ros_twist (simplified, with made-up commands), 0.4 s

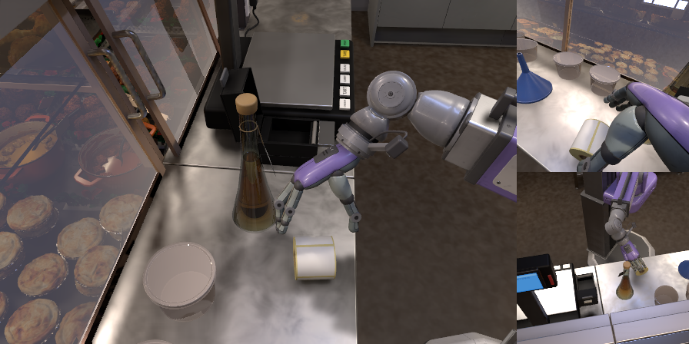R 359 -457 121, 28 35 -89, 78 -63 0, 93, tips 15 -11 121, 21 103 119, 4 106 122, -12 107 119, -28 102 98. Camera 659 -198 650, -41 -56 -72, -78 63 -4

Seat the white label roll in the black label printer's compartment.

twist: {linear: {x: 0.002, y: 0.000, z: -0.097}, angular: {x: 0.00, y: 0.00, z: 0.00}}
gripper: {position: 0.074}
thumb: {thumb_x: 0.000, thumb_y: 0.030, thumb_z: 0.000}
index: {index_x: 0.000, index_y: -0.023, index_z: 0.006}
middle: {middle_x: 0.000, middle_y: -0.034, middle_z: 0.000}
ring: {ring_x: 0.000, ring_y: -0.035, ring_z: 0.001}
little: {little_x: 0.002, little_y: -0.021, little_z: 0.010}
